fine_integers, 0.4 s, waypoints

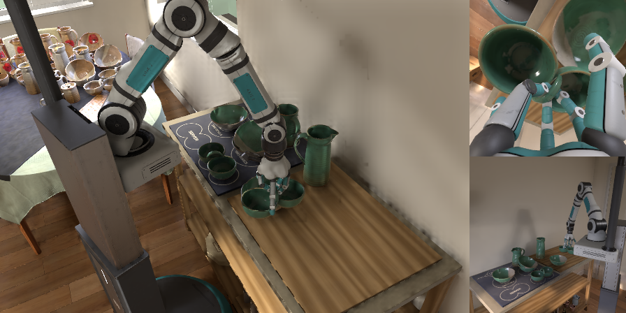R 374 -303 1016, 0 0 -100, 85 -53 0, 0, tips 0 -3 143, 89 -29 145, 6 7 145, -5 5 146, -89 -29 145. Base. Camera -325 -947 1900, 51 61 -61, 73 -68 -6
37436,-30289,101601,27514,15150,4,0,0,-335,14343,8852,-2899,14477,572,685,14516,-525,491,14571,-8875,-2870,14522,0,0,0

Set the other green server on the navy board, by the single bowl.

37427,-30248,101773,27516,15152,10,1960,0,1952,12447,8859,-2913,14467,-884,-1221,12736,1058,-1510,12686,-8906,-2869,14525,3369,11152,4
